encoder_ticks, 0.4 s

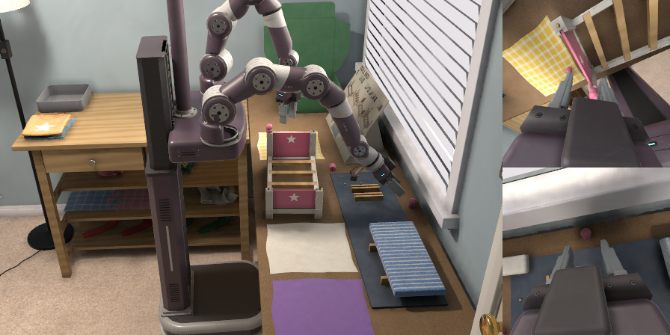R joints 2 55 32 66 1 -16 -1, 655 -210 846, 67 -3 -74, -4 -100 0, 53. L joints -17 10 22 127 0 21 -25, 318 112 977, -1 0 -100, -67 -74 0, 49. Torso joints 748. Base. Camera 50 -1794 1876, 6 86 -50, 100 -8 -2
2071,2668,2415,2803,2058,1870,2040,53,1857,2167,2298,3497,2043,2282,1765,49,748,0,0,2048

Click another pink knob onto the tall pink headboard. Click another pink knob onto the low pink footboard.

2070,2685,2408,2788,2059,1875,2039,53,1858,2202,2285,3445,2043,2312,1943,49,748,0,0,2048
